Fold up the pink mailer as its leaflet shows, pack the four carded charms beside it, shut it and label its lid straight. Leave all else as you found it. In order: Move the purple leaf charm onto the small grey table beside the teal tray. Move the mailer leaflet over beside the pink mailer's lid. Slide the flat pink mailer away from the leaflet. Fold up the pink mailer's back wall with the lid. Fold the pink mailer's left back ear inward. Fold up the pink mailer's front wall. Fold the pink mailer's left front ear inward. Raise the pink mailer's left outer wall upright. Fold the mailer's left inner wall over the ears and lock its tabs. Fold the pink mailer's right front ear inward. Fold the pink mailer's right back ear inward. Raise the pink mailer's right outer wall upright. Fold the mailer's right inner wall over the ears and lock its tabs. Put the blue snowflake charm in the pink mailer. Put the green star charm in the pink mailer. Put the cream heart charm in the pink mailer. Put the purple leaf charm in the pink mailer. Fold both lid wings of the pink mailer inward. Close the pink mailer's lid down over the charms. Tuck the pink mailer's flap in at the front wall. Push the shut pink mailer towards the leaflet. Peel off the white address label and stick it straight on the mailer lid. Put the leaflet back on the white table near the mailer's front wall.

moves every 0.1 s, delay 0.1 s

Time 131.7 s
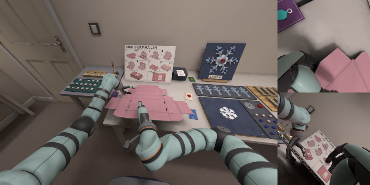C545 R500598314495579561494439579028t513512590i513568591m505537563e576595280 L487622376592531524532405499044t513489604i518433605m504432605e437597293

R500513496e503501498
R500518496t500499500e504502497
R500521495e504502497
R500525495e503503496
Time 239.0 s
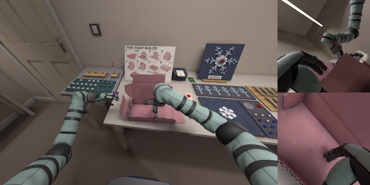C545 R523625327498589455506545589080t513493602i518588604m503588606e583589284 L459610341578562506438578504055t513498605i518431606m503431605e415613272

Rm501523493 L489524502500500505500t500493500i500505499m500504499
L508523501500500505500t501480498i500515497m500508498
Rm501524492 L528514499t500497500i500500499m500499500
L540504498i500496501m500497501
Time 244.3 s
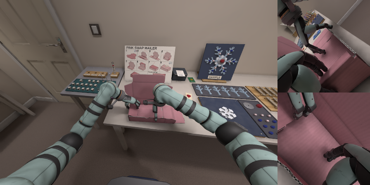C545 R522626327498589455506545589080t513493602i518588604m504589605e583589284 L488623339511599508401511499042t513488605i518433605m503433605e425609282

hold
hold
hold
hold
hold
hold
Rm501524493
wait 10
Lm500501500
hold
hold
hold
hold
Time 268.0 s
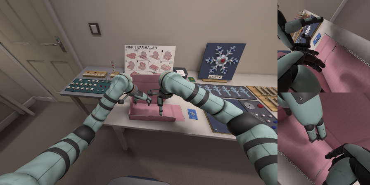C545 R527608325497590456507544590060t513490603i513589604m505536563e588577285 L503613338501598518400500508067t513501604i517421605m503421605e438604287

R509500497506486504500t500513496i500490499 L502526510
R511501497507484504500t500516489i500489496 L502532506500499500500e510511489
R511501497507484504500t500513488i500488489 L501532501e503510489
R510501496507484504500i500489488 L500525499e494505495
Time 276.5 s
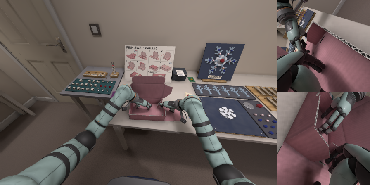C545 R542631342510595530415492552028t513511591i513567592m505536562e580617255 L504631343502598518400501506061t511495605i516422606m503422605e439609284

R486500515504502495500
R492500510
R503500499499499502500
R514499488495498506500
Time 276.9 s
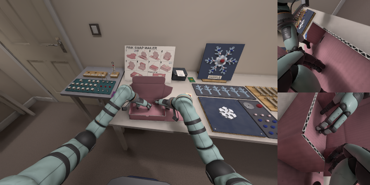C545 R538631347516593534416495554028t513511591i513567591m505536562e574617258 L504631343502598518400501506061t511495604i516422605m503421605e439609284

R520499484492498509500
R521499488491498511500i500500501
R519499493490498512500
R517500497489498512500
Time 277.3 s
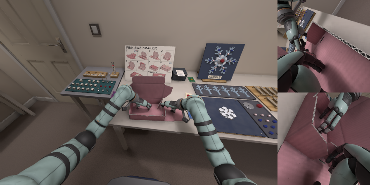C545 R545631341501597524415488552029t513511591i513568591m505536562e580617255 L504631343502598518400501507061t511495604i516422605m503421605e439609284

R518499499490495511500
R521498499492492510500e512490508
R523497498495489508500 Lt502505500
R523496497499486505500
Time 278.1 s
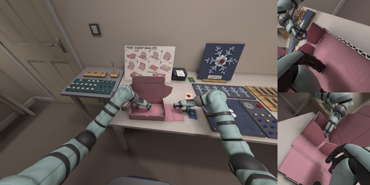C545 R563629337475597507407474526028t513511591i513568592m505536562e593608261 L504631342502598518400501507061t511496605i516422605m503421605e438609284

hold
hold
hold
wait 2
R498500502
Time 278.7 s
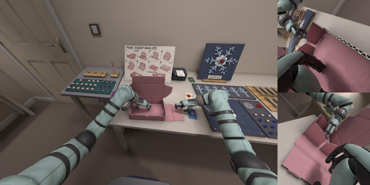C545 R564629337475597506406474523028t513511591i513568592m505536562e594606262 L504631342502598518400501507061t511496605i516422605m503421605e438609284

hold
hold
hold
R499507500
R499513499
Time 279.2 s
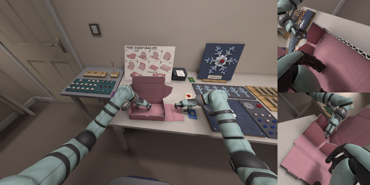C545 R564629338475597506406474523028t513511591i513568592m505536562e594606262 L504631342502598518400501507061t511496605i516422605m503421605e438609284

R498511499
R497507500
R495504501
R494501501
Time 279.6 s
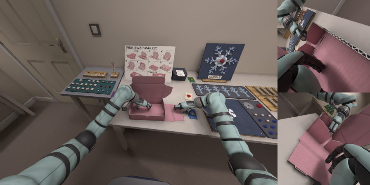C545 R564633337475597506406474523028t513511591i513568592m505536562e592608261 L504631342502598518400501507061t511496605i516422605m503421605e438609284

R493501501
R493501502
R494499501t500501500
R494496501
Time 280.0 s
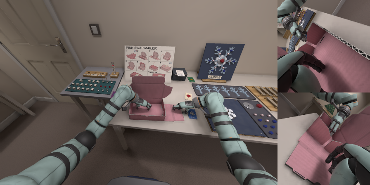C545 R562633337475597507406475523030t513509591i513568592m505536562e591608262 L504631343502598518400501507061t510496605i516423605m503421605e438609284

R494491501500500502500t501503499
R493486501501500503500t501504499
R491483501501500505500t501505498
R487483502501500507500t501506498e495501502
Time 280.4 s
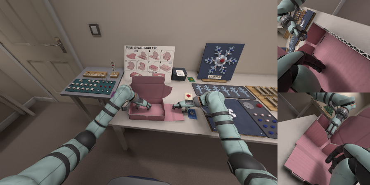C545 R561630337474596507407473523032t512508592i513568592m505536562e592608261 L504631343502598518400501507062t511497605i516423605m503421605e438609284

R484484502501500507500t501507497e493503502
R483485502501500506500
R482490502501500504500t501505498
R481494502
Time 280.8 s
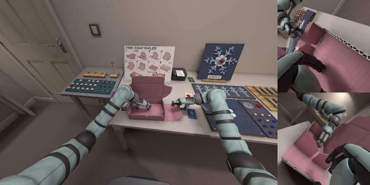C545 R556622338465593509409464522026t513513590i513568592m505536562e590608263 L504631343503598518400501507062t510497605i516423605m503421605e438609284

R485496502
R491496502t500499500
R502497500
R512499500t500498501
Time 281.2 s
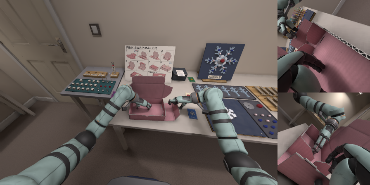C545 R551620338464593509410463522025t514515589i513568592m505536562e589608263 L504631342502598518400501507061t511496605i516422605m503421605e438609284

R521504500499500499500t500498501
R524509499499499498500t500498500
R520509498503498503500t500498500
R513506498506496509500t499498500
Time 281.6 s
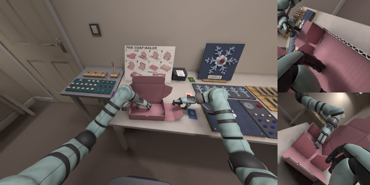C545 R559622337465593509409464522027t513512590i513568592m505536562e593607262 L504631342502598518400501507061t511496605i516423605m503421605e438609284

R508505498507495512500t499499500
R505505498507496513500
R502503499504497508500
hold
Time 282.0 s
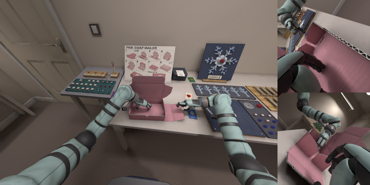C545 R563624336449585515416447512028t513511590i513568592m505536562e593608260 L504631342502598518400501507061t510496605i516423605m503421605e438609284

hold
hold
R499502502497502495500
R498504503495503490500
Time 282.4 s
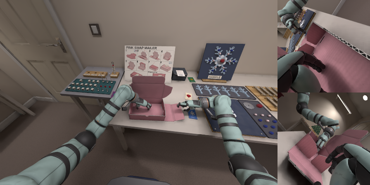C545 R564625336448584515416446511028t513511590i513568592m505536562e592608260 L504631342502598518400501507061t510496605i516423605m503421605e438609284

R497504503494503488500e499499502
R497505502494504488500
R497505502495504488500
R497504503495503489500
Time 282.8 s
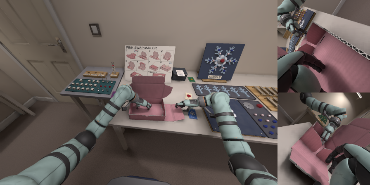C545 R563627337465593510409463520028t513511590i513568592m505536562e593608261 L504631342502598518400501507061t510496605i516423605m503421605e438609284

R494503503496502493500
R492502502
R492501501500500500500
R493499501501500501500
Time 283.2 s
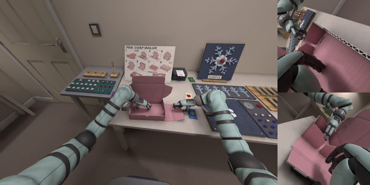C545 R561629337473596507407472523029t513511590i513568592m505536562e592607262 L504631342502598518400501507061t510496605i516423605m503421605e438609284

R492495501501500503500
R490491501501499505500t501501500
R488489501501499505500t501502500
R486489502501500506500t502503500
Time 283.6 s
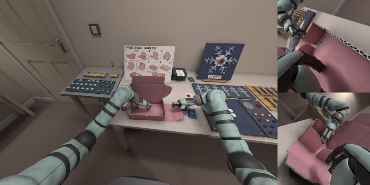C545 R559625338469595508408468522030t512509591i513568592m505536562e591607262 L504631343503598518400501507062t510497605i516424605m503421605e438609284

R484490502
R483493502500500503500t502503499
R485493502
R486494501t501502499
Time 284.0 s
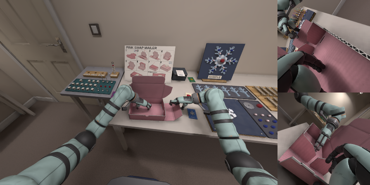C545 R553621338464593509410463522028t514511591i513568592m505536562e591608262 L504631342502598518400501507061t510496605i516423605m503421605e438609284

R488496501
R491498501t500501500
R502497501
R515497500e505498499
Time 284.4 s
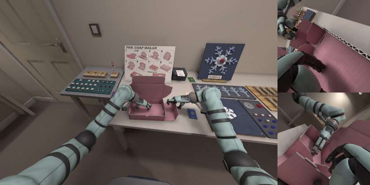C545 R549619338464593509410463522027t514512590i513568592m505536562e589608263 L504631342502598518400501507061t510496605i516423605m503421605e438609284

R523502499500500499500t499500500
R526508499
R522509498502498503500t499499500
R516509498505496509500
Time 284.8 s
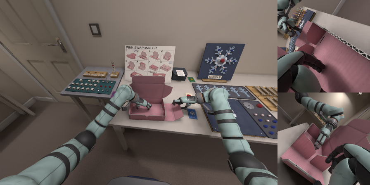C545 R559621337464593509410463521027t513512590i513568592m505536562e592607262 L504631342502598518400501507061t510496605i516423605m503421605e438609284

R511508498507495512500
R508506498507495512500
R504504499504497508500
hold
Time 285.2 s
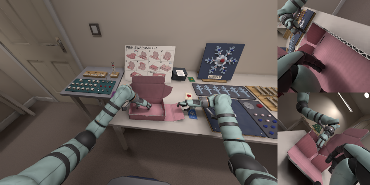C545 R564624336448584515416446511028t513511590i513568592m505536562e592608261 L504631342502598518400501507061t510496605i516423605m503421605e438609284

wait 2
Rt500499501i500501502
Rt501496507i500505508m499501510
Rt502490512i502513512m499508527
Rt499483512i503517511m498532540
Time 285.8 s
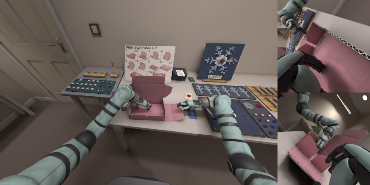C545 R564624336447583515417445510030t513510592i513570594m505536564e592608261 L504631342502598518400501507061t510496605i516423605m503421605e438609284

Rt500483507i504513506m499551533
Rt501488502m499546518
Rt500495499i502503499m500528503
Rt499498499m500511499
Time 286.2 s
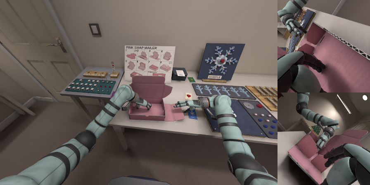C545 R564624336447583515417445510078t513492604i516587605m503579606e592608261 L504631342502598518400501507061t510496605i516423605m503421605e438609284

hold
hold
Rt500499500
hold
hold
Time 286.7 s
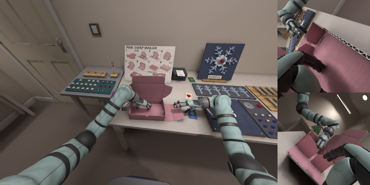C545 R564624336447583515417445510080t513490603i517586605m503590605e592608261 L504631342502598518400501507061t510496605i516423605m503421605e438609284

hold
R493500501501500504500t500505501i501500500m500499500
R486501501502500509500
R481501502501499508500t500511503i500497501m500497501
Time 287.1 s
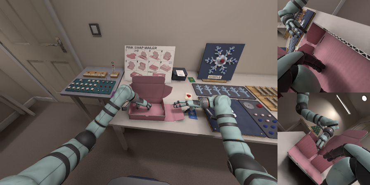C545 R562624336443581516419442510080t513491604i518585606m503589605e590610260 L504631342502598518400501507061t510496605i516423605m503421605e438609284

R478500502501499505500t500501500i500501499m500498500
R475500502500500503500t500504501i500501500
R475500502t500511501i500496501m500497500
R479501502500500500500t500519502i500492502m500495501
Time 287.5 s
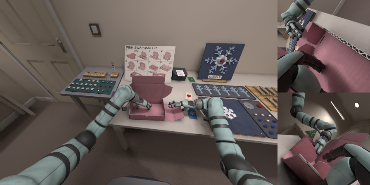C545 R553624337438576516424436509077t513496605i518583606m504587605e586612260 L504631342502598518400501507061t510496605i516423605m503421605e438609284

R482499502t500511501i500496501m500497501
R487491502t500493499i500504499m500499500e492502502
R490483501t500487498i500507498
R491480501t500486497m500501499
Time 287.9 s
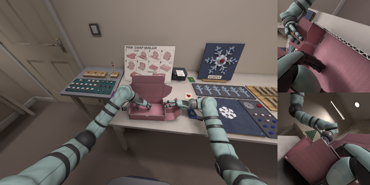C545 R546623337438576516424436509065t512504606i518579607m504584606e582613261 L504631342502598518400501507062t510496605i516423605m503421605e438609284

R491482502t501492498
R493488501
R497496501t501500500
R503506501t500503501
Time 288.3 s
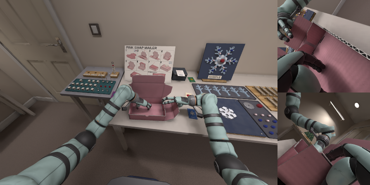C545 R543616337438576516424436509080t513488603i518581607m504584605e582613261 L504631342502598518400501507061t510496605i516423605m503421605e438609284

R508514500t500505501
R507519500t500505502
R503519501t500505501
R494511501t500504501
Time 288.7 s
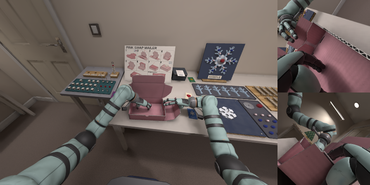C545 R545621337437576516424436509079t513491604i517581607m504585605e582613261 L504631342502598518400501507061t510496605i516423605m503421605e438609284

R487502501
R488494501500500501500t500502501
R493487501500500502500
R493483501501500505500
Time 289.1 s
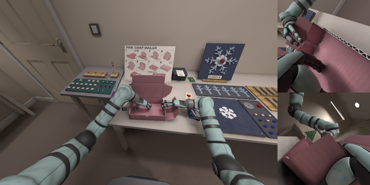C545 R542623337437576516424435509076t513494604i517581607m504585605e580614261 L504631342502598518400501507061t510496605i516423605m503421605e438609284

R491483501502500508500t500503501
R490484501502499510500
R490486501501499510500
R490490501501499510500
